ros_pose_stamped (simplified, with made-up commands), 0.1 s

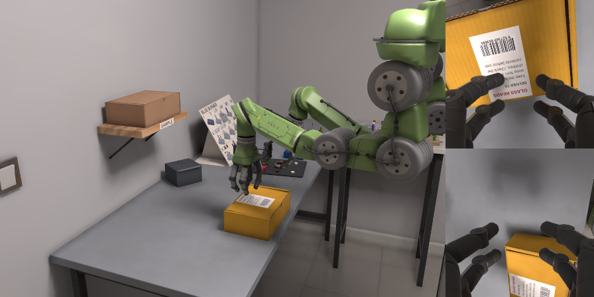R 514 -118 1017, 37 6 -93, -92 -9 -37, 48, tips 18 -32 147, 18 33 146, -18 32 147, -18 -32 147. L 524 98 990, 2 -5 -100, 15 99 -4, 36, tips 18 26 147, 18 -26 146, -18 -26 147, -18 26 146. Base. Camera -42 1178 1525, 49 -81 -31, -86 -51 -2
right_pose: {position: {x: 0.5143, y: -0.1176, z: 1.0170}, orientation: {x: -0.730, y: 0.657, z: -0.118, w: 0.150}}
right_gripper: {position: 0.0484}
right_thumb: {thumb_x: 0.0185, thumb_y: -0.0319, thumb_z: 0.1468}
right_index: {index_x: 0.0184, index_y: 0.0325, index_z: 0.1465}
right_middle: {middle_x: -0.0184, middle_y: 0.0322, middle_z: 0.1467}
right_ring: {ring_x: -0.0184, ring_y: -0.0317, ring_z: 0.1467}
left_pose: {position: {x: 0.5236, y: 0.0982, z: 0.9896}, orientation: {x: 0.073, y: 0.997, z: -0.022, w: 0.011}}
left_gripper: {position: 0.0357}
left_thumb: {thumb_x: 0.0182, thumb_y: 0.0257, thumb_z: 0.1469}
left_index: {index_x: 0.0184, index_y: -0.0260, index_z: 0.1464}
left_middle: {middle_x: -0.0184, middle_y: -0.0265, middle_z: 0.1470}
left_ring: {ring_x: -0.0184, ring_y: 0.0258, ring_z: 0.1465}
base: {forward: 0.0000, left: 0.0000, turn_left: 0.000}

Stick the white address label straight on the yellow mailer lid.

right_pose: {position: {x: 0.5139, y: -0.1169, z: 1.0173}, orientation: {x: -0.730, y: 0.657, z: -0.119, w: 0.149}}
right_gripper: {position: 0.0481}
right_thumb: {thumb_x: 0.0185, thumb_y: -0.0314, thumb_z: 0.1470}
right_index: {index_x: 0.0184, index_y: 0.0329, index_z: 0.1472}
right_middle: {middle_x: -0.0184, middle_y: 0.0328, middle_z: 0.1469}
right_ring: {ring_x: -0.0184, ring_y: -0.0315, ring_z: 0.1466}
left_pose: {position: {x: 0.5092, y: 0.1460, z: 1.0103}, orientation: {x: 0.073, y: 0.995, z: -0.066, w: 0.008}}
left_gripper: {position: 0.0355}
left_thumb: {thumb_x: 0.0182, thumb_y: 0.0257, thumb_z: 0.1470}
left_index: {index_x: 0.0184, index_y: -0.0261, index_z: 0.1465}
left_middle: {middle_x: -0.0184, middle_y: -0.0264, middle_z: 0.1470}
left_ring: {ring_x: -0.0184, ring_y: 0.0256, ring_z: 0.1466}
base: {forward: -0.0002, left: 0.0000, turn_left: 0.000}
